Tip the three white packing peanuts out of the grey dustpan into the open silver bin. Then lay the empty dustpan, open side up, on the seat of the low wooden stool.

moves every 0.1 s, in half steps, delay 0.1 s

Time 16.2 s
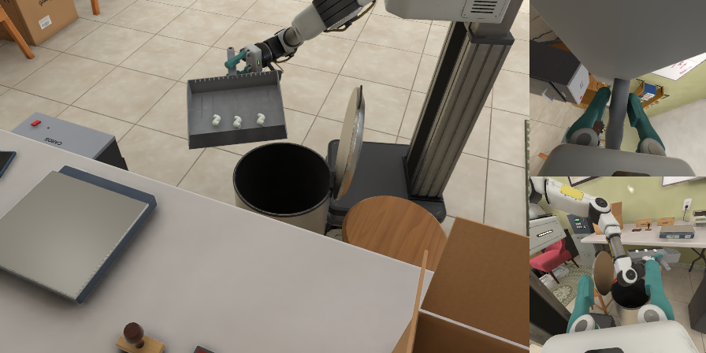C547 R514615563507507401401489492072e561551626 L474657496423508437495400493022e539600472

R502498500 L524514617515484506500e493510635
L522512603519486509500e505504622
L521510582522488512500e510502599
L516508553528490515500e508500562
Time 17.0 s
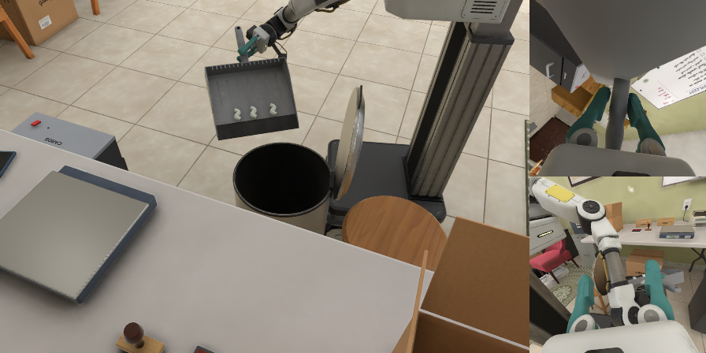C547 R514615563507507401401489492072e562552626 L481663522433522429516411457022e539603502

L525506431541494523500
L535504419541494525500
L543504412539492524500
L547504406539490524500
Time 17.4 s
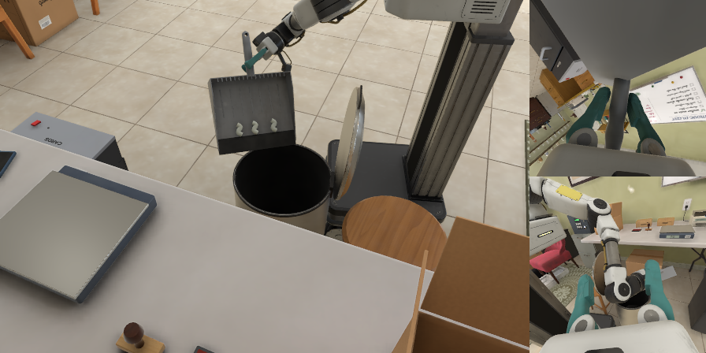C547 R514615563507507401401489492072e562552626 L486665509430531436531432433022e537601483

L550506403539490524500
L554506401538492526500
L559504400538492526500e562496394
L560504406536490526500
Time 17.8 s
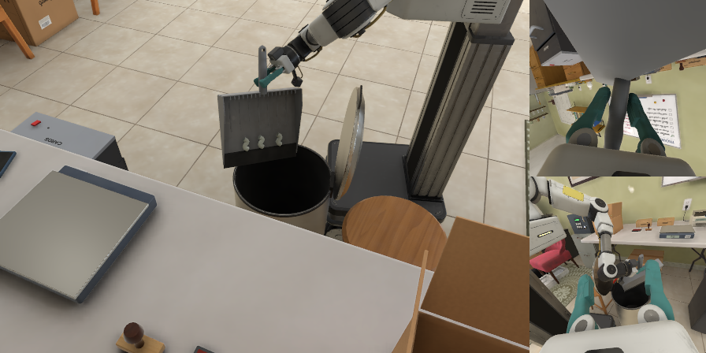C547 R514615563507507401401489492072e561552626 L496666490427536442544461419021e544599460

L559504410537490524500
L551502423531492521500
L544502438523492518500
L533500457516494513500
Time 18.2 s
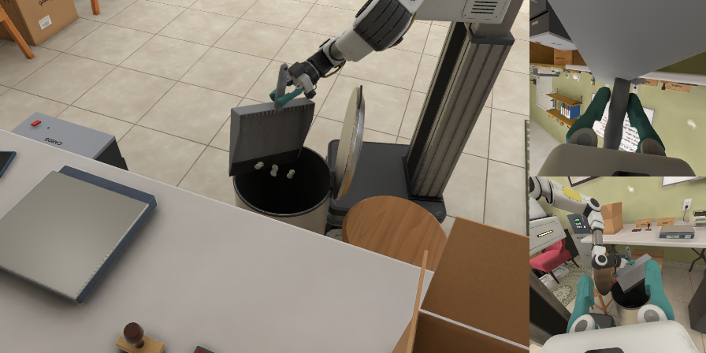C547 R514615563507507401401489492072e561552626 L507667473424538448553489416021e557596443

L521500473511496508500
L510498487
L505498495500498502500
L502498500500498502500
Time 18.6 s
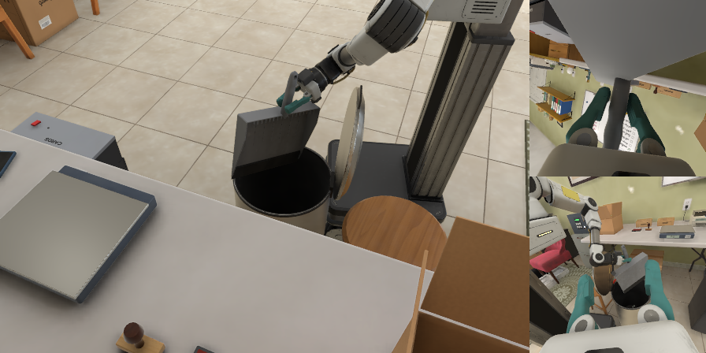C547 R514615563507507401401489492072e561552626 L510668468423538448555497417021e562595438

hold
hold
hold
L499492496498502500500
L493486491496506497500
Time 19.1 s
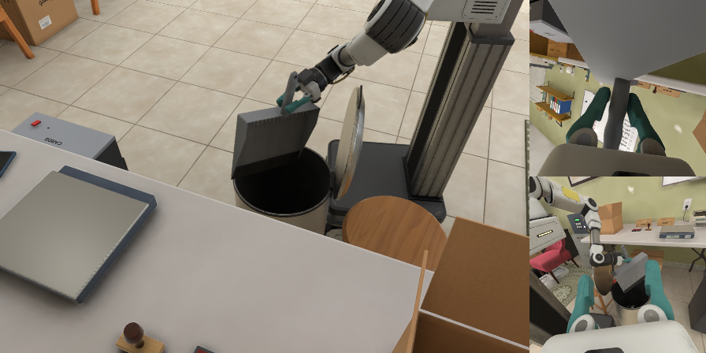C547 R514615563507507401401489492072e561552626 L510668468423537447556498417021e562595438

L489476482491510494500
L484466475485516492500
L477456464480522489500
L474448457476526486500
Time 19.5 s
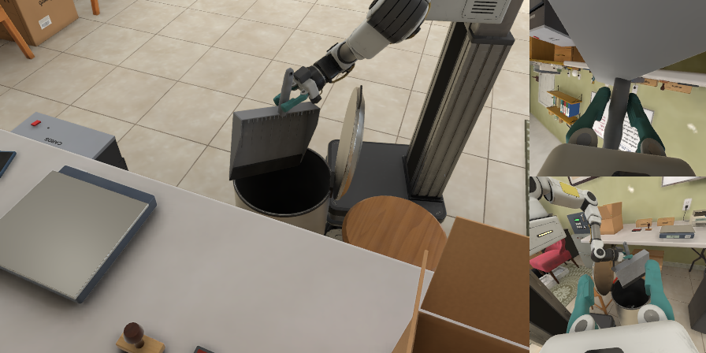C547 R514615563507507401401489492072e561552626 L508663464421538452548488413021e561588436

L477440452470530485500
L482436448468532487500
L490436448465534488500
L500436447465534490500
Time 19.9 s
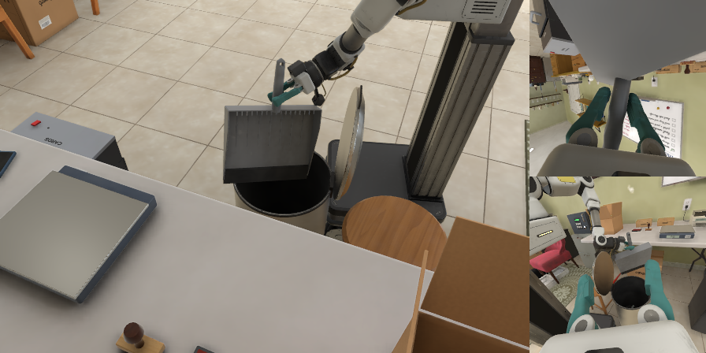C547 R514615563507507401401489492072e561552626 L503652454416538462526466409021e561569433

L516438448465532492500
L531440448464532494500
L551444449464532496500
L566448452464530496500
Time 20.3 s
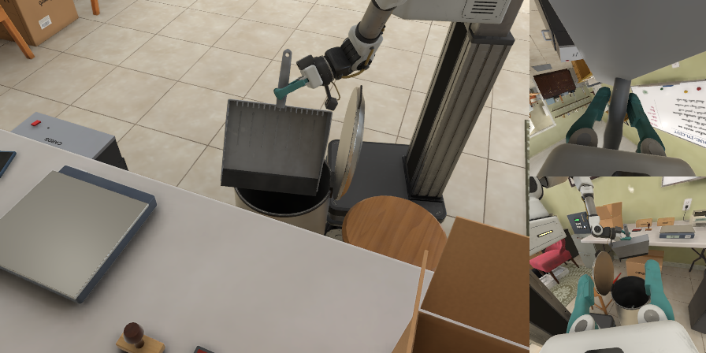C547 R514615563507507401401489492072e561552626 L507640444410535473503444417021e566550434

L582454455464526498500
L593458460465524502500
L605466466467522505500
L612470471469518505500
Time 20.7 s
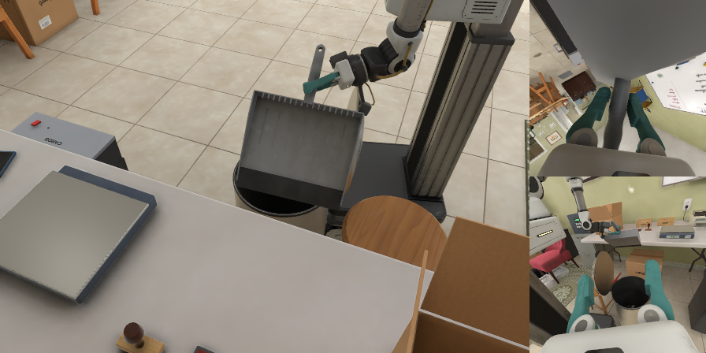C547 R514615563507507401401489492072e561552626 L523631435406530483488426434021e575538435

L617478478471514505500
L618484485470512507500
L621490489472510508500
L621496493472508508500
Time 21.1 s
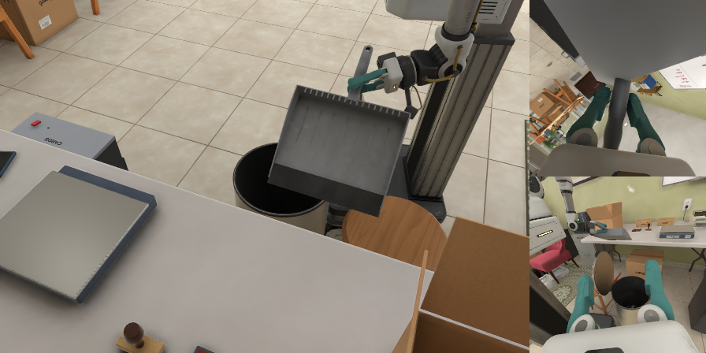C547 R514615563507507401401489492072e561552626 L547627431404524487485414451021e586536433

L621502501472506510500
L620506509470502511500
L617514517469500513500
L613520526469496513500
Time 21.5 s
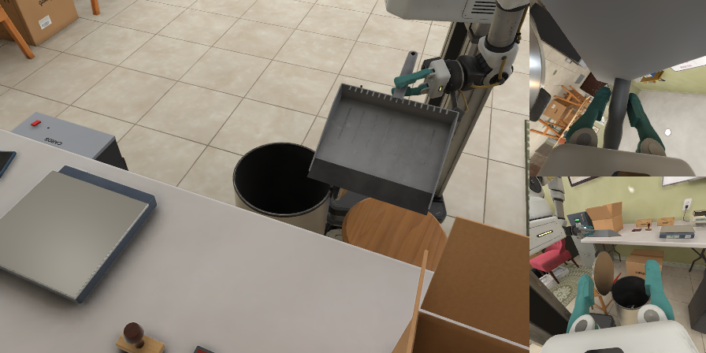C547 R514615563507507401401489492072e561552625 L571628432402515487489405470021e598543428

L605530537472492512500e604574496
L596538548474490510500e616572511
L584544556478488509500e606574519
L569548560483486507500
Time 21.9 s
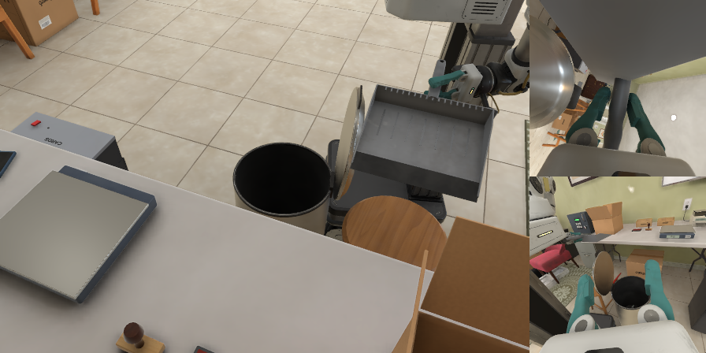C547 R514615563507507401401489492072e561552625 L591634439402504480498401488021e617557427

L550544555491486505500
L535538548496488501500
L521528536498490500500
L512518524
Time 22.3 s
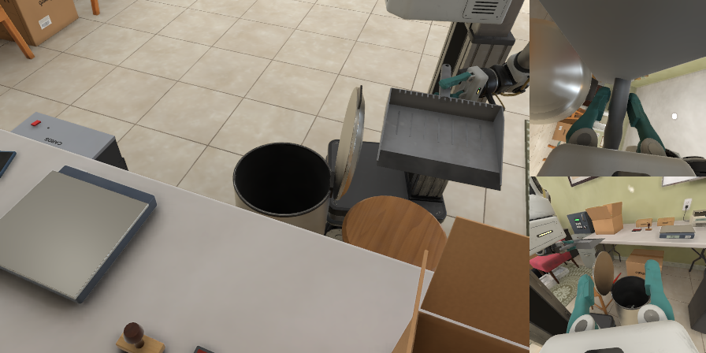C547 R514615563507507401401489492072e561552625 L601642449404501472501400494021e630571431

L506508513
hold
L498500502498498502500
hold
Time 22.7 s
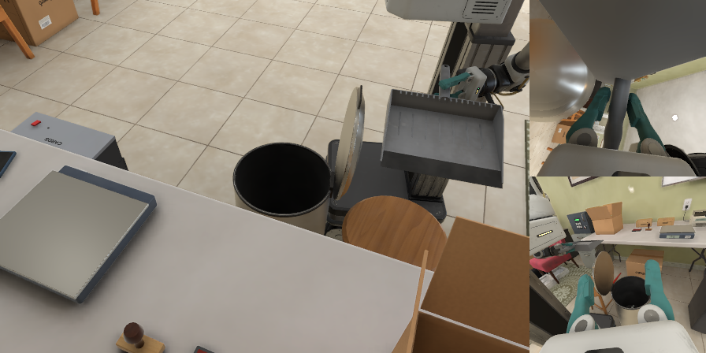C547 R514615563507507401401489492072e561552625 L602644452405501470501400494021e633575433

L500498500
R500502502 L502500500
R500506500e500508500 L502506500e500504500
R500514500e500514500 L500512500e500512500
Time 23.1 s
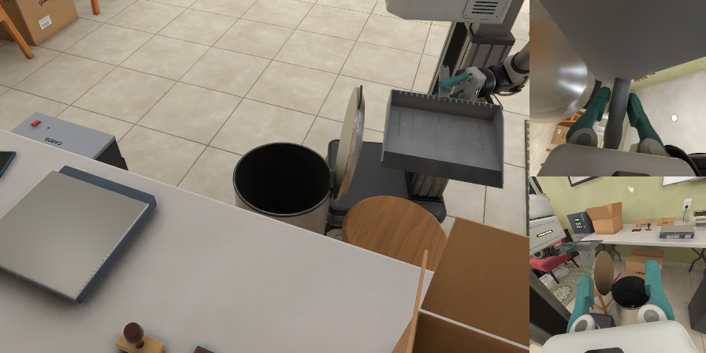C547 R514615563507507401401489492072e561552625 L602644452405501469501400494021e633575433

R502522500e500522500 L500520500e500520500
R502528502e500530500 L500528500e500528500
R500536500e502538500 L500536502e500536500
R500542500e500544500 L500542502e500542500
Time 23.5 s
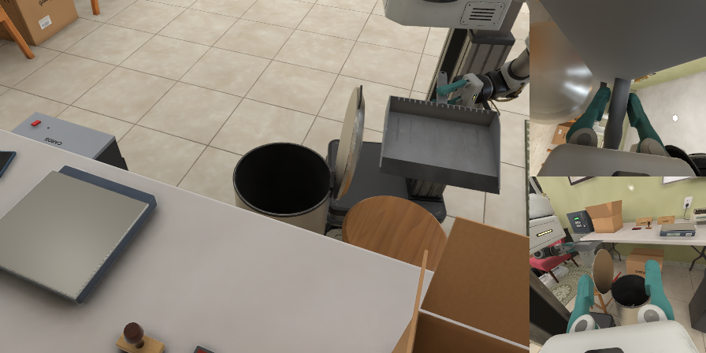C547 R514619563507507401401489492072e561556626 L602649452405501469501400494021e633580433

R500550500e498548500 L500548500e500548500
R500554502e496552499 L500552500e502552502
R500550502e498548500 L500546500e502546500
R500544502e500546500 L500544502e500544500
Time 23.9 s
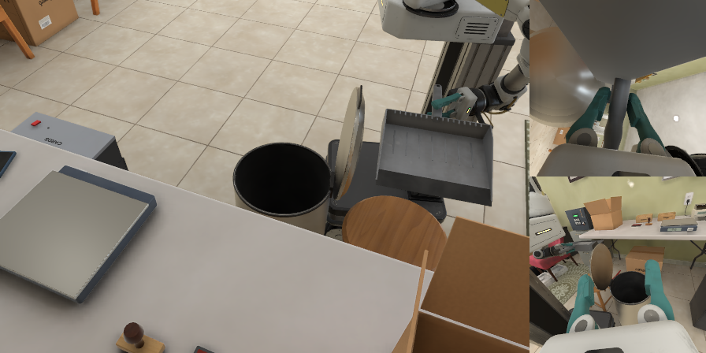C547 R514630563507507401401489492072e561566626 L602660452405501469501400494021e633589433

R500542500e500544500 L502542500e500542500
R502540500e500542500 L502540500e500540500
R502542500e500542500 L500540500e500540500
R500540500e500542500 L500540502e500540500
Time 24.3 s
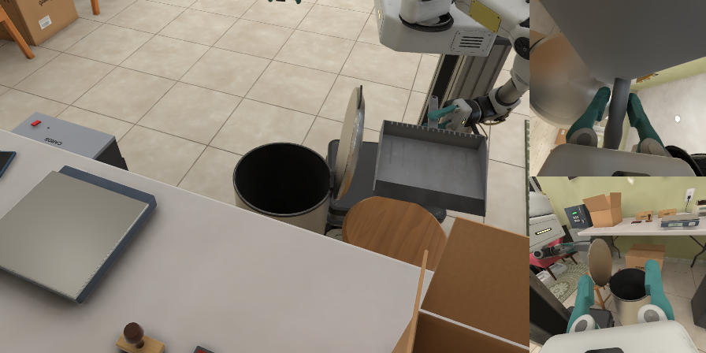C547 R514639563507507401401489492072e561575626 L602668452405501469501400494021e633598433

R500540500e500542500 L500540502e500540500
R500538502e500540500 L500538500e500538500
R500540502e500540500 L500538500e500538500
R500538502e500538500 L500536500e500536500
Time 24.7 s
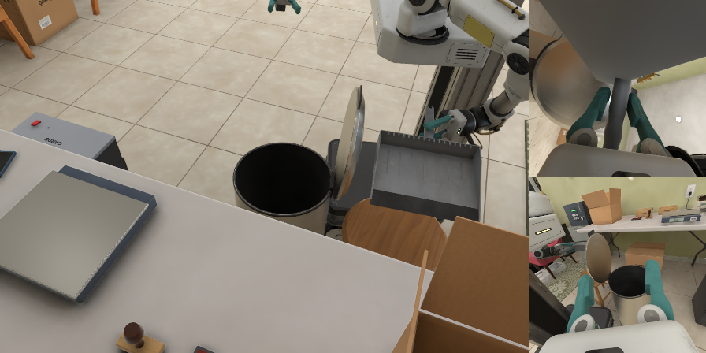C547 R514647563507507401401489492072e561583626 L602677452405501469501400494021e633606433

R500534500e500536500 L500532500e500534500
R502536500e500536500 L500534500e500536500
R502536500e500536500 L502534500e500536500
R500536500e500536500 L502536502e500536500
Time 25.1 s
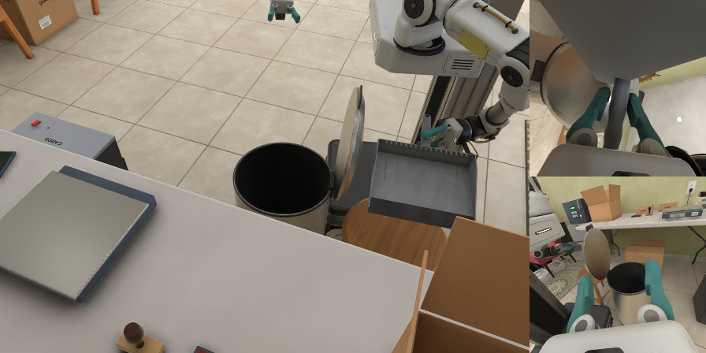C547 R514655563507507401401489492072e561590626 L602684452405501469501400494021e633614433

R500532500e500534500 L500532502e500532500
R500532502e500534500 L500532500e500532500
R500532502e500534498 L500532500e500532500
R500540500e500540498 L500538500e500538500
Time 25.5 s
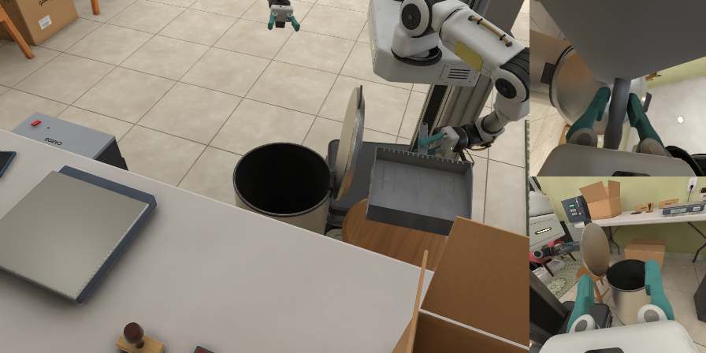C547 R514662563507507401401489492072e561597626 L602691452405501469501400494021e633621433

R500544500e500544500 L500542502e500542500
R500540500e500540500 L500538500e500538500
R500536502e500538500 L500536500e500536500
R502538500e500540500 L500538500e500538500
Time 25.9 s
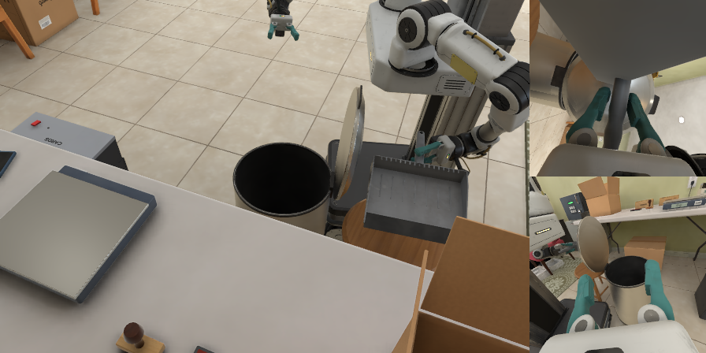C547 R514670563507507401401489492072e561605626 L602699452405501469501400494021e633629433

R502538500e502540500 L502538500e500538500
R500542500e500542500 L502540500e500540500
R500542500e500542500 L500540500e500540500
R500540500e500540500 L500538502e500538500
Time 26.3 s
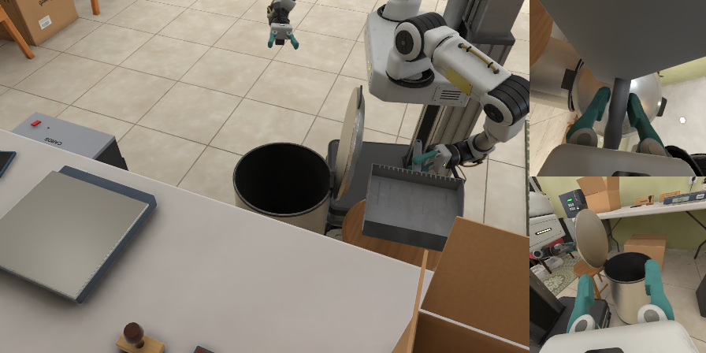C547 R514678563507507401401489492072e561613626 L602707452405501469501400494021e633637433

R500538500e500540500 L500538502e500538500
R500536502e500538500 L500536500e500536500
R500536502e500538500 L500536500e500536500
R500538502e500538500 L500536500e500536500
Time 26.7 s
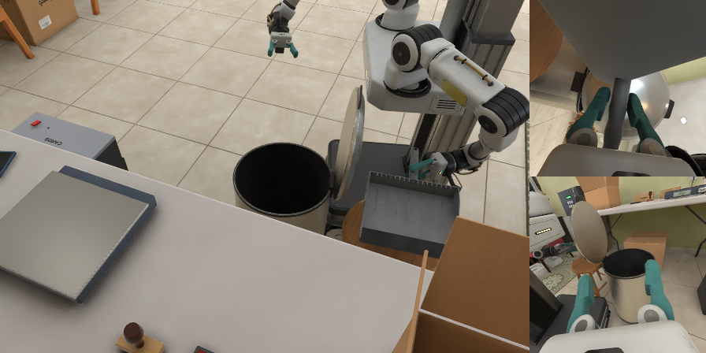C547 R514686563507507401401489492072e561622626 L602715452405501469501400494021e633645433

R500536500e500538500 L500536500e500536500
R502536500e500538500 L500536500e500536500
R502536500e500536500 L500534500e500534500
R500536500e500536500 L502532502e500534500
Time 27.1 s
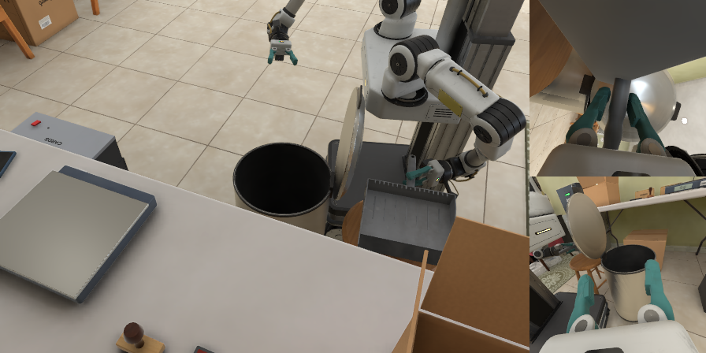C547 R514693563507507401401489492072e561629626 L602723452405501469501400494021e633652433

R500534500e500536498 L502532500e500534500
R500532500e502536498 L500532500e500534498
R500530500e504534499 L500530500e498530498
R500522500e502526500 L500522500
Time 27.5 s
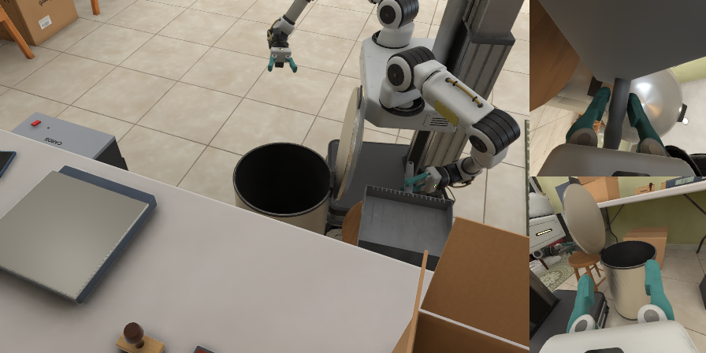C547 R514700563507507401401489492072e561636625 L602730452405501469501400494021e633660433

R500514502e500516500 L500514500
hold
hold
hold
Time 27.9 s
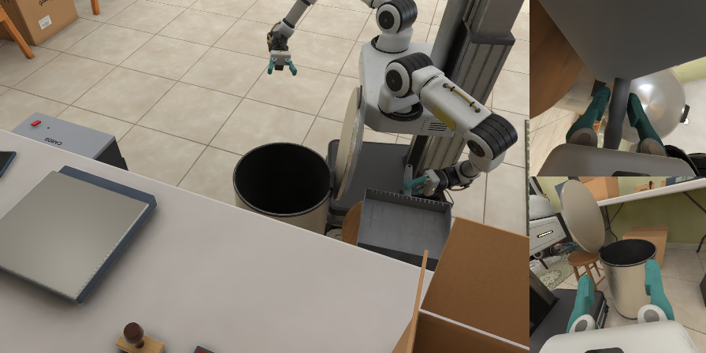C547 R514703563507507401401489492072e561640625 L602732452405501469501400494021e633663433

L499504504
L497512506
L496522510
L494530513
L494536515
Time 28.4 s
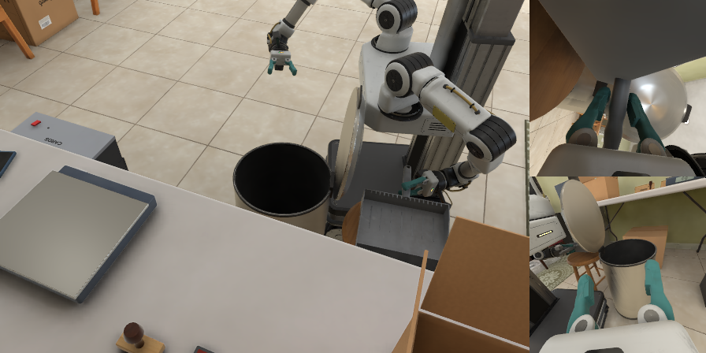C547 R514703563507507401401489492072e561640625 L601735453405501469501400494021e633666433

L494536513
L494530509
L497524506
L500514502
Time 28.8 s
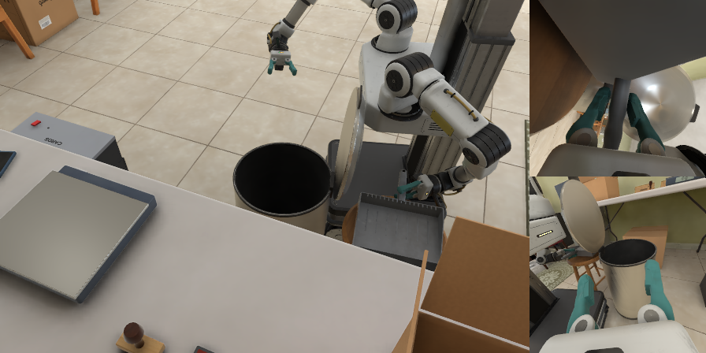C547 R514703563507507401401489492072e561640625 L600741455405500469502400494021e634673435

L500508502
L500502500
hold
L500498500498500500500
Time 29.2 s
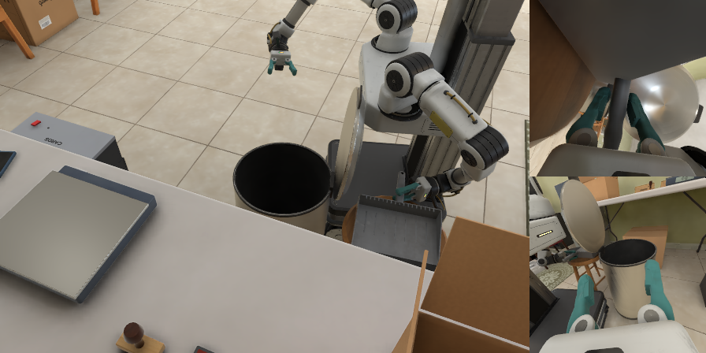C547 R514703563507507401401489492072e561640625 L600744456405501469501400494021e634675436

hold
hold
L502500500500502500518
hold
hold
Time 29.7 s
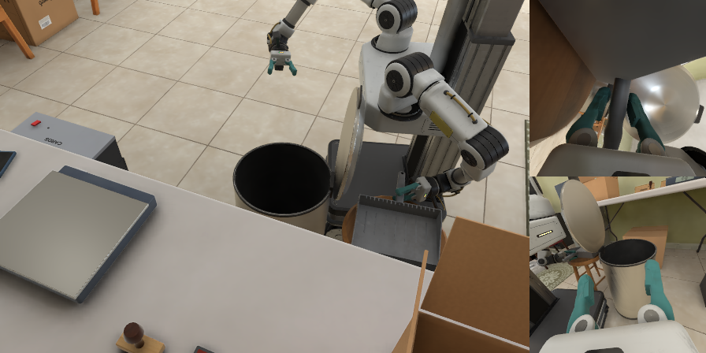C547 R514703563507507401401489492072e561640625 L600744455405501469501400494021e634674436

hold
hold
hold
L504498501
L512498500500504500500
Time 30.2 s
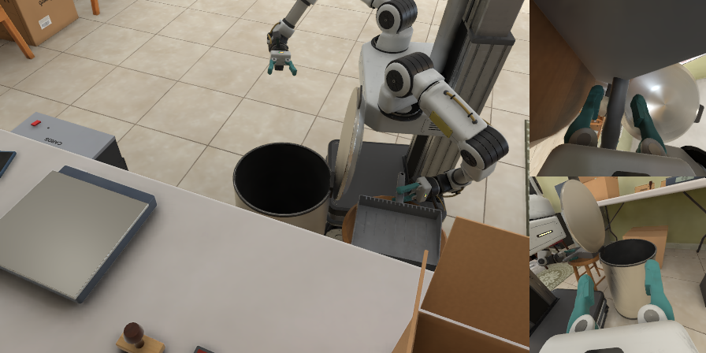C547 R514703563507507401401489492072e561640625 L600744455405501470501400494039e634675436

L527498498500508500500
L543498497500514500500
L553486496500518500500
L558470495500518500500e508476499
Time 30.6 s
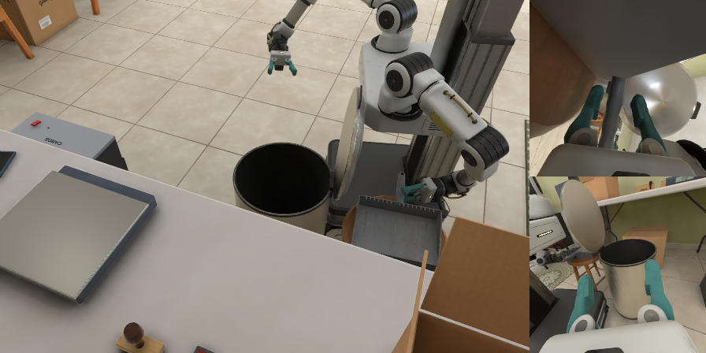C547 R514703563507507401401489492072e561640625 L605744455403501475500400494039e634674436

L553452496500518500500
L545440499500516500500
L533440499500512502500
R500500500 L520454499500508502500
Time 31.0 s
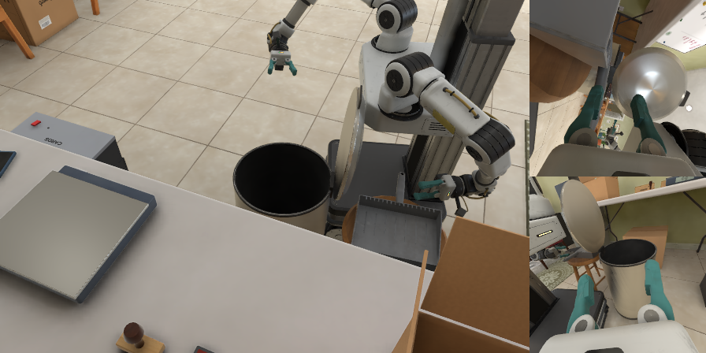C547 R514703563507507401401489492072e561640625 L616736455401502487499400494039e635668435

L512472500
hold
hold
L500498500
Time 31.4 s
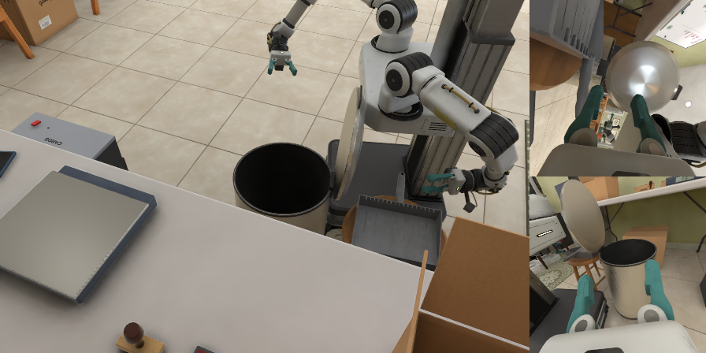C547 R514703563507507401401489492072e561640625 L619729455400501491499400494039e634663434

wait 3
L498500500
L498502500
hold
hold
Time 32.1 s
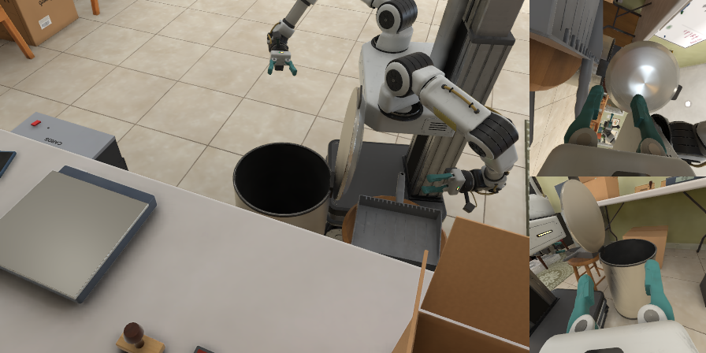C547 R514703563507507401401489492072e561640625 L618729454400501491500400494039e634663433

hold
hold
hold
hold
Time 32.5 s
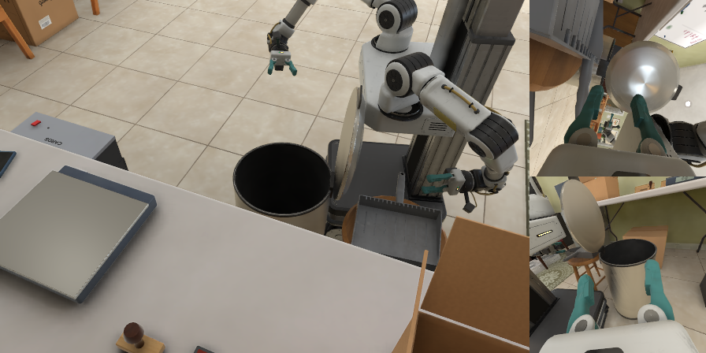C547 R514703563507507401401489492072e561640625 L618729454400501491500400494039e634663434

hold
hold
hold
hold
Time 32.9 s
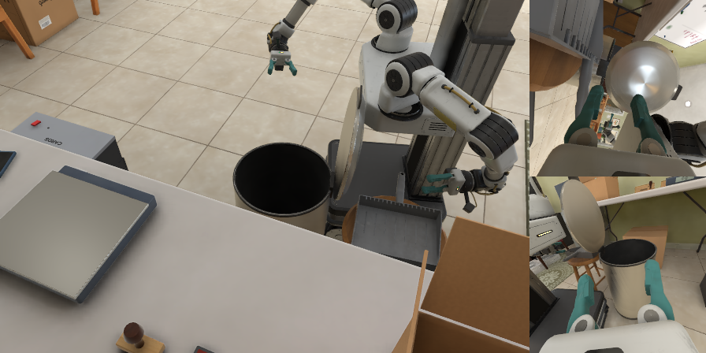C547 R514703563507507401401489492072e561640625 L618729454400501491500400494039e634663434

done
